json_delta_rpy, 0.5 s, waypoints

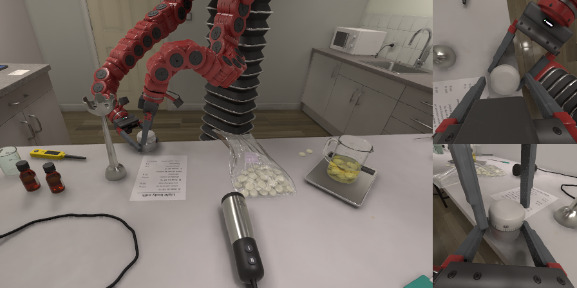R 569 198 897, -13 92 -36, 99 14 0, 67. L 569 200 935, 19 -17 -97, -67 -74 0, 80. Camera 907 835 1337, -63 -57 -53, -69 72 6

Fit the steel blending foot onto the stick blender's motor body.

{"right": {"position": {"x": 5.4, "y": -27.9, "z": 11.1}, "rotation": {"roll": 0.4, "pitch": -0.2, "yaw": -0.4}, "grip": 1.00}, "left": {"position": {"x": -1.2, "y": 29.0, "z": 42.6}, "rotation": {"roll": 0.3, "pitch": -3.8, "yaw": 7.3}}}
